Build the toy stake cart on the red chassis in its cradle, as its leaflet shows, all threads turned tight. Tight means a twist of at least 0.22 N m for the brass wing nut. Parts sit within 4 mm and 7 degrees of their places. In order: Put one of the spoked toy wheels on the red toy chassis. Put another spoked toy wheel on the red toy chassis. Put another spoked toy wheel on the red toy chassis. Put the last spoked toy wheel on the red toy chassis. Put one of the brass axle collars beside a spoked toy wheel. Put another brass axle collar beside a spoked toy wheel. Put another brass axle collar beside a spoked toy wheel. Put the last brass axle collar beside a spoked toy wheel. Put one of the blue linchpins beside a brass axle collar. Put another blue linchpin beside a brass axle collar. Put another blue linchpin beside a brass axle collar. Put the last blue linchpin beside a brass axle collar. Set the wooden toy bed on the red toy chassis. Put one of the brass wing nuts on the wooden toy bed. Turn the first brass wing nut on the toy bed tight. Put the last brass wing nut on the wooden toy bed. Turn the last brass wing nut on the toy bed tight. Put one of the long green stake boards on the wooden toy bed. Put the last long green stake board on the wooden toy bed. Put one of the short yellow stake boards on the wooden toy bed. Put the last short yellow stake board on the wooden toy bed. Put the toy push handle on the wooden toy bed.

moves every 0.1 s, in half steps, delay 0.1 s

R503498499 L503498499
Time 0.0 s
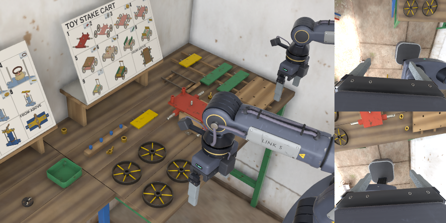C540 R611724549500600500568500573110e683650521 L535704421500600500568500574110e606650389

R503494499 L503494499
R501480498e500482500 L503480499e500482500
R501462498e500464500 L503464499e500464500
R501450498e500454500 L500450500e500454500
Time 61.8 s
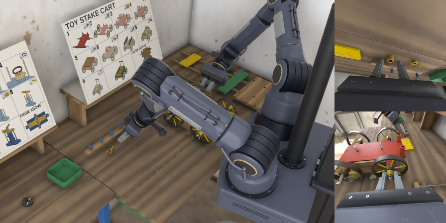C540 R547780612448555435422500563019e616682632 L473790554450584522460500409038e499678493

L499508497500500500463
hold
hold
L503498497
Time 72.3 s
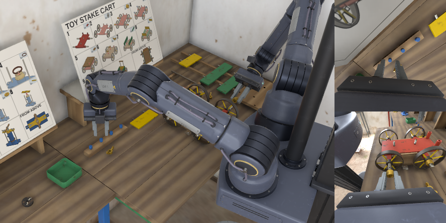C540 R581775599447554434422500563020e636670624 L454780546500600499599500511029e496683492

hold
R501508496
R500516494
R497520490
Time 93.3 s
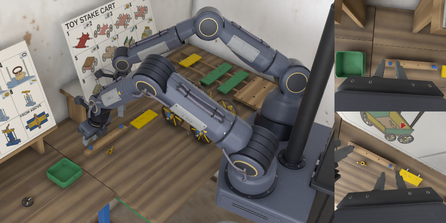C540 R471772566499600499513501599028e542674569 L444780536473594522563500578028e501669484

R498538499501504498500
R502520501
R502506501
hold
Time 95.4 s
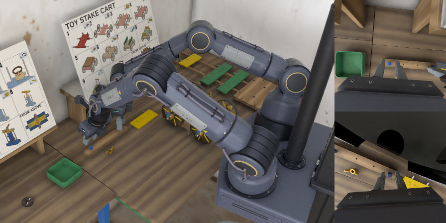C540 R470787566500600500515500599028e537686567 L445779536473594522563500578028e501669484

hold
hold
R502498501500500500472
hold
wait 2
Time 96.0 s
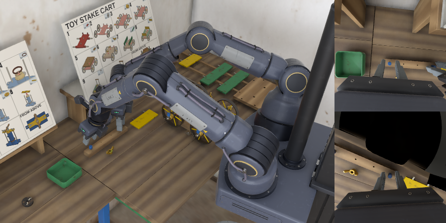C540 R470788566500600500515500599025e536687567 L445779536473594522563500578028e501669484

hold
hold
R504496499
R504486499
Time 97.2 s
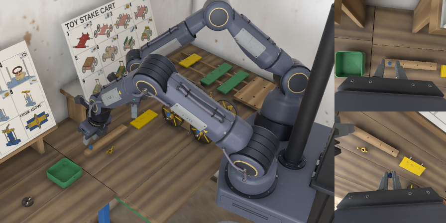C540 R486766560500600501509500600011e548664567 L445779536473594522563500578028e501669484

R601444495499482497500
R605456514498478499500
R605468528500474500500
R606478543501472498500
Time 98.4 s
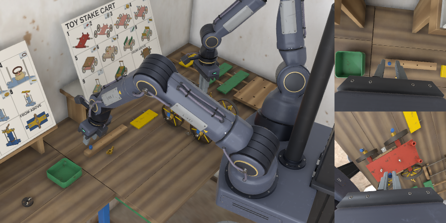C540 R548752584500600500452500588011e598636585 L445779536473594522563500578028e501669484

R586504568500468500500
R557522579501466498500
R517540584503468499500
R477552583503472499500 L500500500
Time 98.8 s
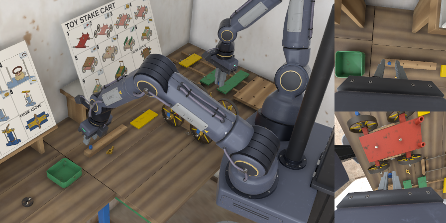C540 R563755599500600500433500574011e611635587 L445779536473594522563500578028e501669484

R453554568502480501500
R446548551500486500500
R452536534502492501500
R466522518501496503500
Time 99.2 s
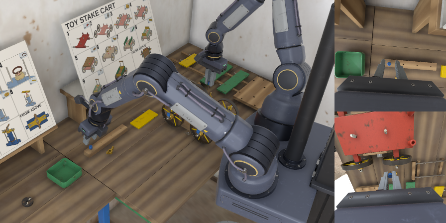C540 R554766612501600500424501565011e598642597 L445779537473594522563500578028e501669484

R480510508501498503500
R492504504
hold
R500500500
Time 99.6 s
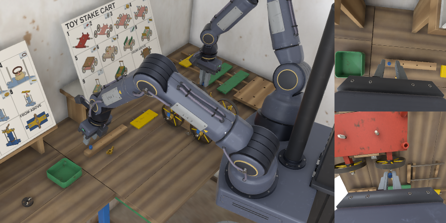C540 R550769614500600500423500563011e593646600 L445779537473594522563500578028e501669484

R501498498
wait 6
R501498498
hold
hold
R501500498
R501502498
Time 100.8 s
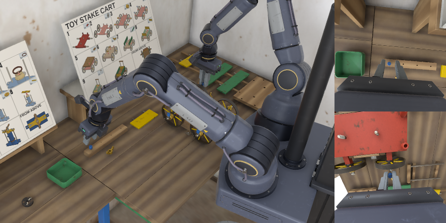C540 R550769614500600500423500564011e593646600 L445779537473594522563500578028e501669484

R500504500500498500500
R500508500
R500510500
R500508500
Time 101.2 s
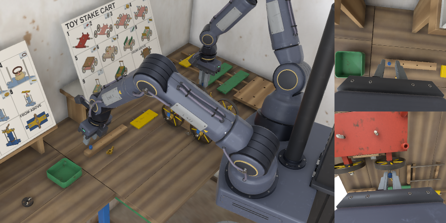C540 R549770614500600500422500563011e592646601 L445779537473594522563500578028e501669484

R501508498
R503510499
R503510499
R501498498
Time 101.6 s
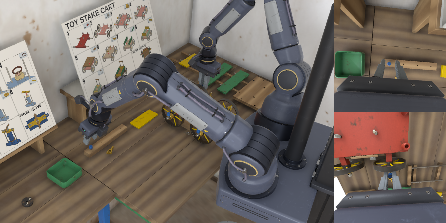C540 R549772614500600500422500563011e590647601 L445779537473594522563500578028e501669484

hold
hold
hold
hold
hold
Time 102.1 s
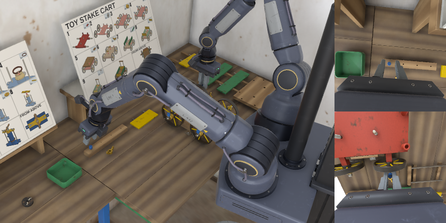C540 R549772614500600500422500563011e590647601 L445779537473594522563500578028e501669484

R503494499
R502490501
R502486501
R503488499
R503490499
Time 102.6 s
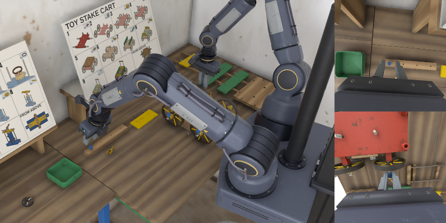C540 R549770615500600500422500563011e591647601 L445779537473594522563500578028e501669484

hold
R501496498
hold
hold
hold
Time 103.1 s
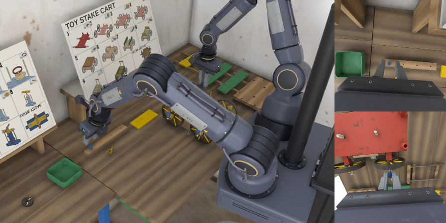C540 R549769615500600500422500563011e592646600 L445779537473594522563500578028e501669484

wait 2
R501502498
R501504498
R500506500502502501500
R502508501
R503510499
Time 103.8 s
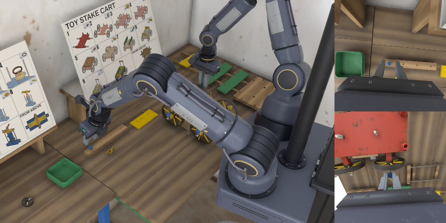C540 R549770615500600501423499563011e592646601 L445779537473594522563500578028e501669484

R503510499
R503508499
R503508499
R501510498
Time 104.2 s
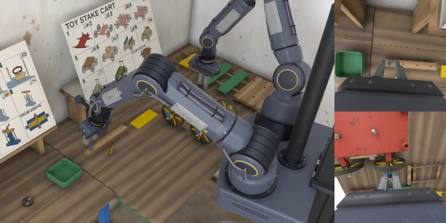C540 R549772615500600501423499563011e590647601 L445779537473594522563500578028e501669484

R503510499
R503508499
R503506499
R501506498
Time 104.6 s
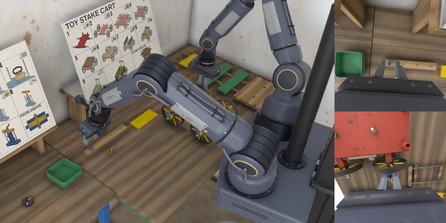C540 R550775615500600501423499564011e589649602 L445779537473594522563500578028e501669484

hold
hold
R501500498
hold
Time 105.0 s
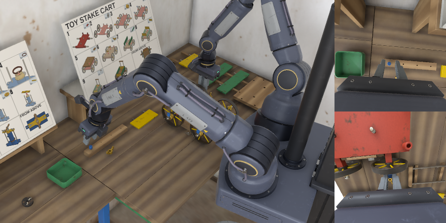C540 R549776615500600501423499564011e588649602 L445779537473594522563500578028e501669484

hold
hold
R503498499500500500513 L503506499
L503514499
L501522496
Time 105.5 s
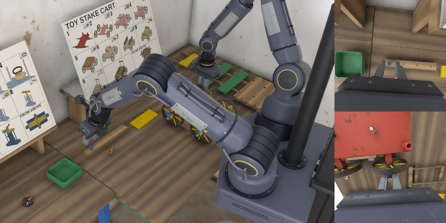C540 R550776615500600501423499564011e588649602 L445780537473594522563500578028e501669484

R500498500 L501526496
L501524496
L503518499
L503512499
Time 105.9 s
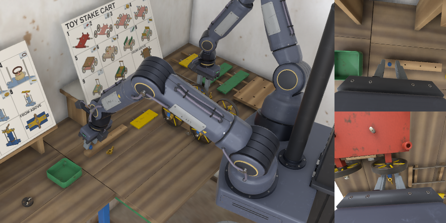C540 R549776615500600501423499564024e588649602 L445785536473594522563500578028e499672486

hold
L501500498
L501500498500500500472
hold
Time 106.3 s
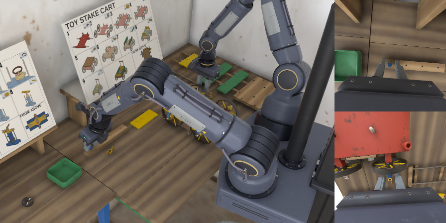C540 R549776615500600501423499564024e588649602 L445787536473594522563500578028e499674486

hold
hold
hold
hold
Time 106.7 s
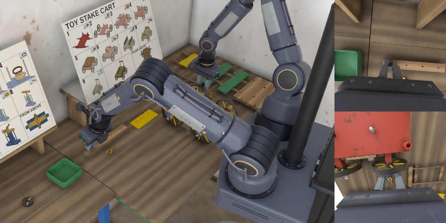C540 R549776615500600501423499564024e588649602 L445787536473594521563500578011e499674486

L503496499
L503484499
R503496499 L503470499
R504482499 L502448501
R506466502 L504430499500496500500
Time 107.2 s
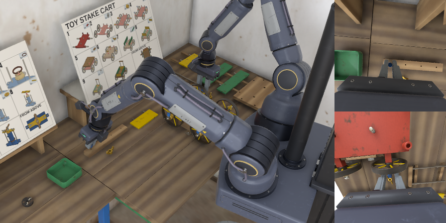C540 R549776615500600501423499564024e588649602 L445784536473594522563500578011e500672485

R507444505 L506406500500492500500
R509426510 L510390501500490500500
R510406514 L514382503500488500500
R512394519 L520384505500486500500
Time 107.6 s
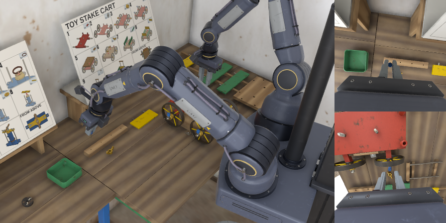C540 R551765616500600501423499564024e596644599 L446766537472594520559500581011e506661482

R514388522 L536392513500482500500
R514390522 L554406521500478500500
R511390523 L572426532500472500500
R511394523 L587444537498470499500
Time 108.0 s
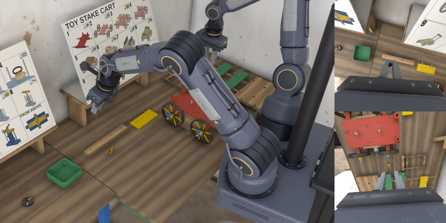C540 R553743620500600501423499564024e610637592 L453744539470594517548500588011e518648481

R509412518 L598462541498468499500
R509434512 L602476542500468500500
R506456506 L607486546501468498500
R503474503 L606494543501470498500
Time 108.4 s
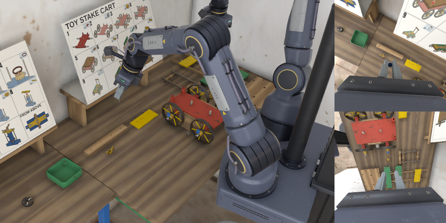C540 R555724625500600501423499564024e617635587 L472735548467594509527500596011e533640488

R502488501 L604498543500470500500e552494539
L606498543500468500500
R501498498 L607496544500468500500
L604496541500470500500
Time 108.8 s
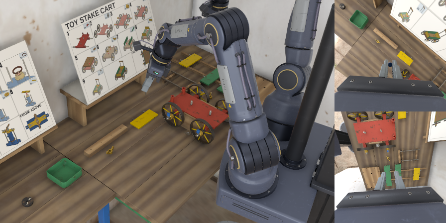C540 R555721625500600501423499564024e618635586 L495734558466594502505500600011e545639496

L606498542501470498500
L609498545501468498500
L607498544500468500500
L607496544500468500500
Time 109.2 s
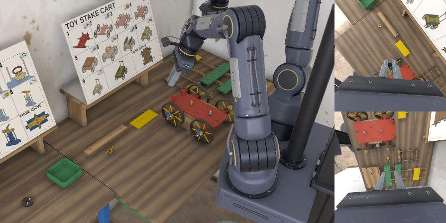C540 R555721625500600501423499564024e618635587 L516734567466594494483500598011e557640505

L607496544500470500500
L606498542501470498500
L608504542501468498500
L608510542500468500500
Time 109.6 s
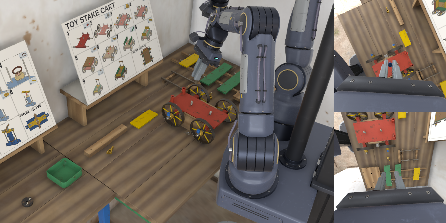C540 R555721625500600501423499564024e618635587 L539733576468594486461500592011e569645514

L604524543502468501500
L601540540502468501500
L587560535501468498500
L577576529501472498500
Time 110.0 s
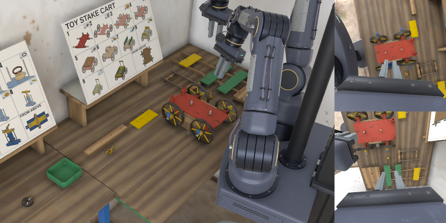C540 R555721625500600501423499564024e618635587 L561738586472594480440500580011e580654524

L560590523501474498500
L543594515502478501500
L526584509502484501500
L516568503503490499500
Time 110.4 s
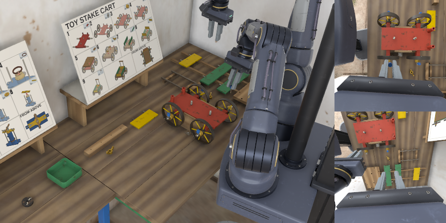C540 R555721625500600501423499564024e618635587 L574756591477594474426500567011e586669534

L506544500501494498500
L503528497
L503510499
L503504499502500501500
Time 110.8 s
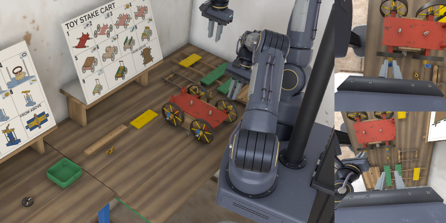C540 R555721625500600501423499564024e618635587 L576767592479594473422500563011e587676538

hold
hold
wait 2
L499498496
hold
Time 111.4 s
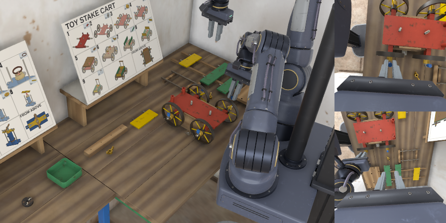C540 R555721625500600501423499564024e618635587 L576768592479594474422500563011e587676538

L499498496
hold
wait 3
L501502496
L501504496
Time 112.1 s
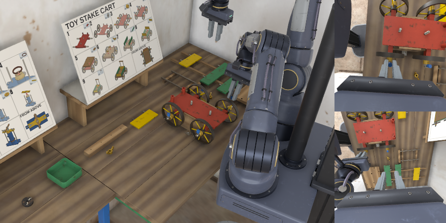C540 R555721625500600501423499564024e618635587 L576768592478594474422500563011e587675538

L499508496
L499508496499500502500
L499510496
L501508496
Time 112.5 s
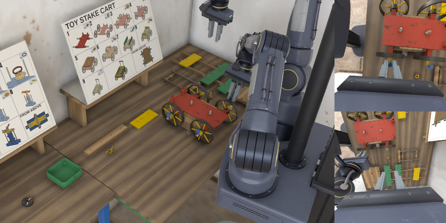C540 R555721625500600501423499564024e618635587 L576769592478594474422500563011e587676538

L501508496
L501510498
L503510499
L501512498
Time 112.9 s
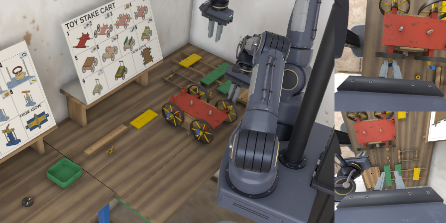C540 R555721625500600501423499564024e618635587 L576771591478594474422499563011e588677539

L501508498
L501508498
L501506498
L501504498
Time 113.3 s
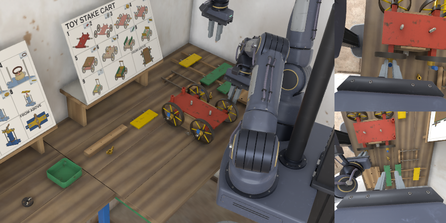C540 R555721625500600501423499564024e618635587 L576774592478594473422499563011e588679539

hold
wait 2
L501500498500500500513
hold
hold
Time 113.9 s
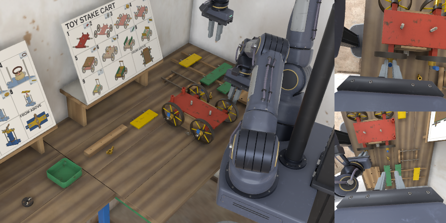C540 R555721625500600501423499564024e618635587 L576775592478594473422500563011e588680540

hold
L501498496
hold
L501490498
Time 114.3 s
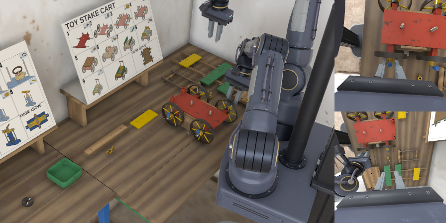C540 R555721625500600501423499564024e618635587 L576775592478594473422500563024e588680540

L502474501
L504454501
L503436497
L485436476
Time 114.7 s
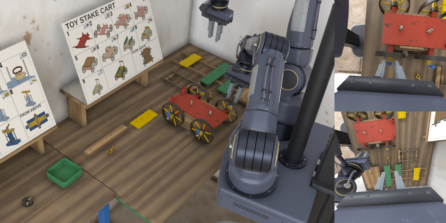C540 R555721625500600501423499564024e618635587 L576770592478594473422500563024e588677538

L459452441
L441470416
L433476407
R500504487 L431478408
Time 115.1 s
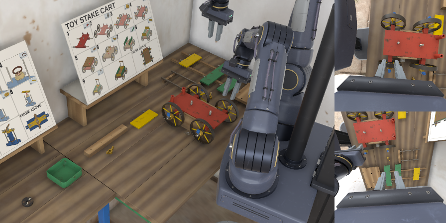C540 R555721625500600501423499564024e618635587 L569760582478594474422500563024e585663531

R500516470 L433478408
R500532447 L431478406e464442447
R499544425 L433478407e462448446
R498554410 L431478406
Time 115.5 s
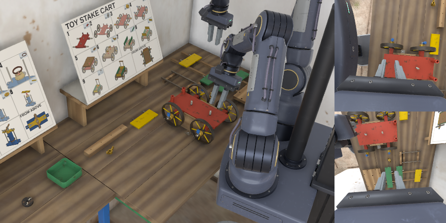C540 R555724620500600501423499564024e619634586 L555755563478594474422500563024e579650520

R497556406 L433478407
R497558406 L435478407
R497556406 L433480408
R498550415 L431478406
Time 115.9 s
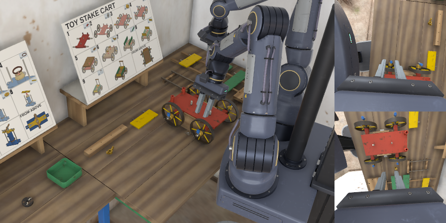C540 R554736602500600501423499564024e617634585 L540751544478594474422500563024e572640508

R499540432 L431478406
R499526453 L434478409
R500516470 L436480412
R500508483 L444482419
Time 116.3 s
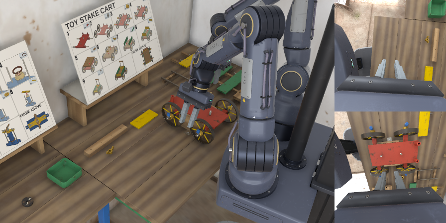C540 R553745587500600501423499564024e612635586 L526747525478594474422500563024e565634494

L456486434
L466488452
L480492472
L489494483
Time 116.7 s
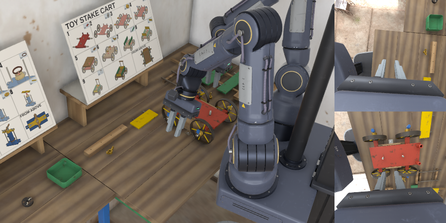C540 R553746585500600501423499564024e611635586 L516744511478594474422500563024e560631484

hold
hold
hold
hold
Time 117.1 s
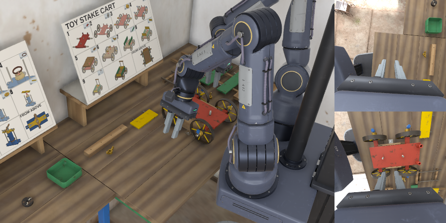C540 R553746585500600501423499564024e611635586 L514743510478594473422500563024e559631483

hold
L502500501
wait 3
B500499497
B501497488
